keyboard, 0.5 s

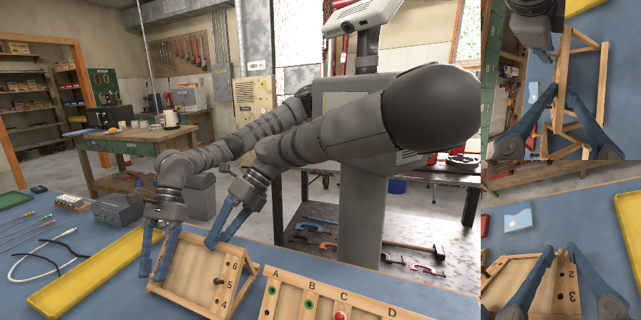R -234 400 463, -19 81 -55, -91 7 42, 29. L -88 353 493, -62 73 -28, 43 62 66, 15. Camera 464, -3 30 95, 100 8 0

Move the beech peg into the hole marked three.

R> a2 r4 s3 x29 L> f1 w1 x15
